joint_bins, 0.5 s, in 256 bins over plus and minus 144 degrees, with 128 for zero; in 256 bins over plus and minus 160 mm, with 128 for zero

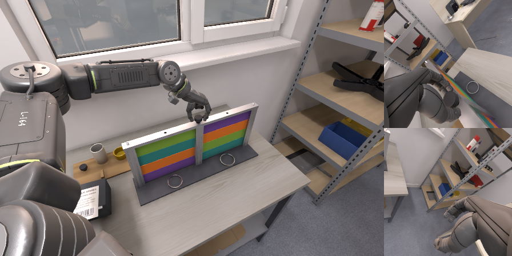R joints 105 76 -85 112 82 -76 32, 503 -332 391, -1 0 -100, 100 10 -1, 40, tips 13 12 105, 20 66 105, 5 65 105, -8 34 55, -18 33 50. L joints 106 66 -114 91 112 -46 -27, 560 322 258, 0 0 -100, -75 66 -1, 32, tips 13 -17 105, 20 -62 106, 5 -61 105, -8 -34 53, -18 -33 48. Torso joints 739. Base. Head 34 41. Camera 123 48 667, 62 42 -66, 57 -82 0

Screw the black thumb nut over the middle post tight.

128 128 128 128 128 128 128 129 128 128 128 128 128 128 128 128 128 128 128 128 128 128 128 128 128 128 128 128 127 127 21 130 104 119 127 143 124 127 141 124 128 128 125 128 128 126 128 128 128 128 128 128
